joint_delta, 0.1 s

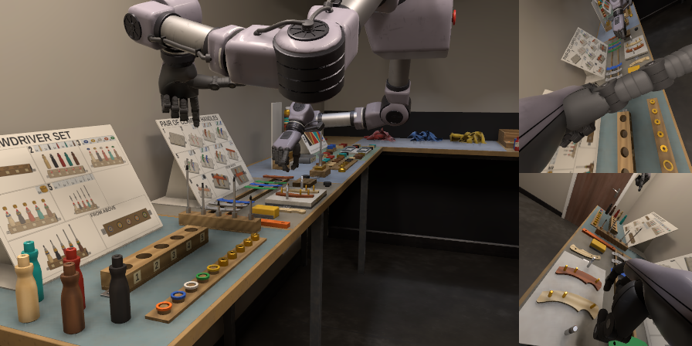R joints -2 35 87 -108 79 98, 379 -293 935, -1 1 -100, 26 97 0, 18, tips 15 24 108, 23 70 109, 5 43 74, -11 40 66, -27 37 60. L joints 7 56 108 -102 87 138, 390 329 1122, -9 15 -99, -49 85 17, 76, tips 122 -1 32, 30 -143 97, 5 -40 64, -11 -38 59, -27 -36 55. Torso joints 763. Base. Camera -73 1118 1196, 36 -92 -18, -93 -37 0

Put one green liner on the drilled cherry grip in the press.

R601472387472539452501t500501501i500500500m500501499r500500500l500500500 Lt500500500i500500500m500500501r500501500l500501501 B500500500
